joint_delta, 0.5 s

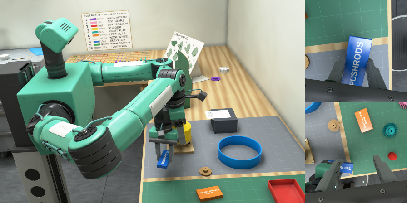R joints 117 52 -99 115 -77 91 -118, 524 -241 241, 13 0 -99, 0 -100 0, 65. L joints 91 1 -92 95 92 -80 -14, 460 -164 89, -3 -13 -99, -95 30 -1, 39. Torso joints 602. Base. Camera 472 -1121 809, -4 90 -44, 100 1 -7

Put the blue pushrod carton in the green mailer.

R500500500500500499500500 L519500525498523476499495 T501 B500500500
